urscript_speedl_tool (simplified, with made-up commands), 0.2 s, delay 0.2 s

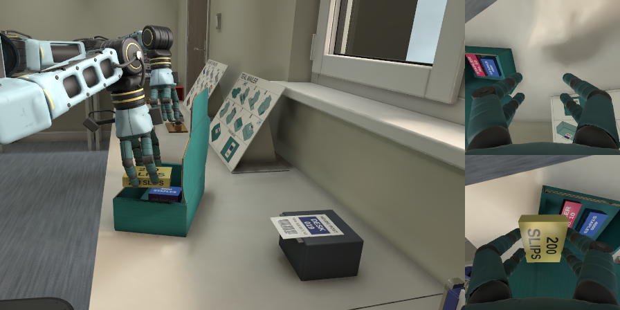R -155 264 668, 20 98 2, -10 0 99, 58, tips 18 -35 131, 19 38 131, -19 38 131, -19 -36 131. L -177 231 1030, 15 97 -19, 9 17 98, 60, tips 18 38 131, 19 -38 131, -19 -38 131, -19 38 131. Base. Camera 397, 2 31 95, 100 -6 0

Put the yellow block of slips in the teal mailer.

right: speedl(in_tool([-0.026, 0.205, 0.038, 0.08, 0.01, 0.26]), a=5)
right: rq_move(158)
right: set_thumb([0.000, 0.000, 0.000])
right: set_index([0.000, 0.000, 0.000])
right: set_middle([0.000, 0.000, 0.000])
right: set_ring([0.000, 0.000, 0.000])
left: speedl(in_tool([0.001, 0.002, -0.001, 0.00, 0.00, 0.00]), a=5)
left: rq_move(117)
left: set_thumb([0.000, 0.000, 0.000])
left: set_index([0.000, 0.000, 0.000])
left: set_middle([0.000, 0.000, 0.000])
left: set_ring([0.000, 0.000, 0.000])
set_base([0.000, 0.000, 0.00])
